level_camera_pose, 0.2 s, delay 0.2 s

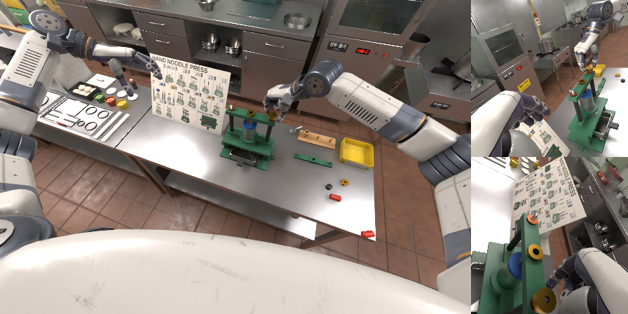R 135 466 470, -1 100 1, -64 -1 77, 23, tips 15 20 124, 15 73 126, 7 44 70, -10 40 63, -22 40 56. L -290 361 500, 39 90 -21, -84 26 -47, 90, tips 15 6 124, 20 -99 125, 4 -99 125, -12 -99 121, -28 -99 105. Base. Head 9 58. Camera 1504, 0 85 53, 100 0 0
R534616367499600501436499577023t500500500i500500500m500500500r500500500l500500500 L427590375539590479416526453090t500500500i500500500m500500500r500500500l500500500 B500500500 E500500

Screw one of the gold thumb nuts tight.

R539616366500600500436500577024m500500503r500500502l500500501 Li500499500m500501500l500501500
